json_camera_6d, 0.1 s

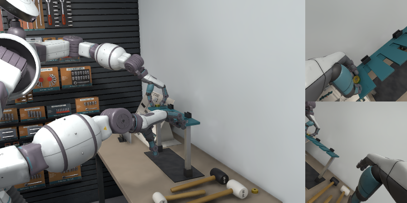R 54 135 1183, 49 71 51, 64 -69 34, 119, tips 21 -14 152, 30 130 154, 6 130 155. L 24 9 1800, 3 98 21, -97 7 -21, 34, tips 21 -31 153, 30 -85 155, 6 -85 155. Base. Camera 693, -4 -98 -22
{"right": {"position": [0.054, 0.135, 1.183], "rotation": [-0.593, -0.156, 0.790, 0.640, -0.687, 0.344], "gripper": 0.119, "thumb": [0.021, -0.014, 0.152], "index": [0.030, 0.130, 0.154], "middle": [0.006, 0.130, 0.155]}, "left": {"position": [0.024, 0.009, 1.800], "rotation": [0.224, 0.199, -0.954, -0.974, 0.072, -0.214], "gripper": 0.034, "thumb": [0.021, -0.031, 0.153], "index": [0.030, -0.085, 0.155], "middle": [0.006, -0.085, 0.155]}, "base": [0.000, 0.000, 0.000]}

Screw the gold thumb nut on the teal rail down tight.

{"right": {"position": [0.055, 0.135, 1.182], "rotation": [-0.593, -0.156, 0.790, 0.640, -0.688, 0.344], "gripper": 0.119, "thumb": [0.021, -0.014, 0.152], "index": [0.030, 0.130, 0.154], "middle": [0.006, 0.130, 0.155]}, "left": {"position": [0.025, 0.008, 1.799], "rotation": [0.608, 0.149, -0.780, -0.793, 0.157, -0.589], "gripper": 0.034, "thumb": [0.022, -0.030, 0.153], "index": [0.030, -0.085, 0.155], "middle": [0.006, -0.085, 0.155]}, "base": [0.000, 0.000, 0.000]}
